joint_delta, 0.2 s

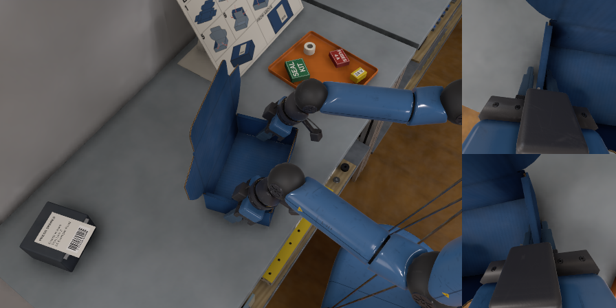R joints -14 2 90 -6 -64 12, 540 -128 822, 48 1 -88, 5 -100 1, 14. L joints -19 1 90 -16 -65 24, 529 115 823, 51 9 -86, 5 -100 -8, 24. Torso joints 741. Base. Camera 323 530 1818, 23 -48 -85, -92 -38 -4

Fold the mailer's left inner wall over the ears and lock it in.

R498496482486533514496 L505496468486537500507 T497 B500500500
